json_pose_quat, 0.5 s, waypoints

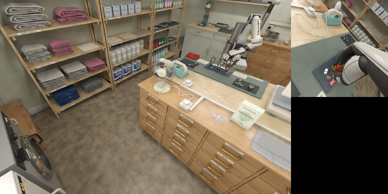R 577 -102 982, -1 0 -100, 5 -100 0, 34, tips 22 39 176, 34 94 178, 9 94 178, -14 58 92, -30 55 84. Base. Camera 2167 -426 1662, -69 -29 -66, -40 91 2
{"arm": {"position": [0.577, -0.102, 0.982], "rotation": [0.001, -1.000, -0.023, 0.006], "gripper": 0.034, "thumb": [0.022, 0.039, 0.176], "index": [0.034, 0.094, 0.178], "middle": [0.009, 0.094, 0.178], "ring": [-0.014, 0.058, 0.092], "little": [-0.030, 0.055, 0.084]}, "base": [0.000, 0.000, 0.000]}

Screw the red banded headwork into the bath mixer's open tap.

{"arm": {"position": [0.574, -0.101, 0.982], "rotation": [0.000, -0.899, -0.437, -0.001], "thumb": [0.022, 0.039, 0.177], "index": [0.034, 0.093, 0.178], "ring": [-0.014, 0.058, 0.093], "little": [-0.030, 0.056, 0.084]}}
